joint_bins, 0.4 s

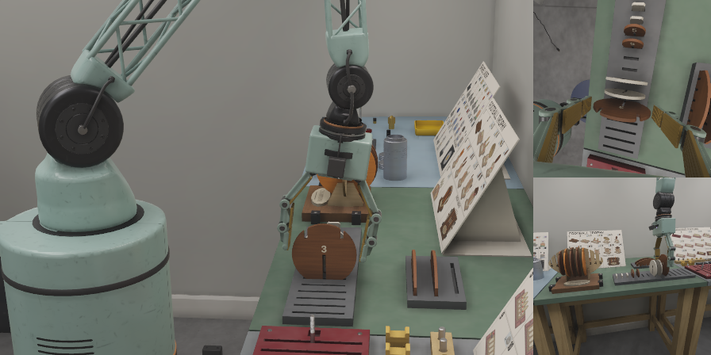R joints 66 38 139 17 12 -83, 235 -410 67, 0 15 -99, -1 -99 -15, 143. Torso joints 230. Base. Camera -1321 -517 700, 95 13 -29, 13 -99 -3

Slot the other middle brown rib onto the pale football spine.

128 133 129 138 123 118 207 128 128 128 128
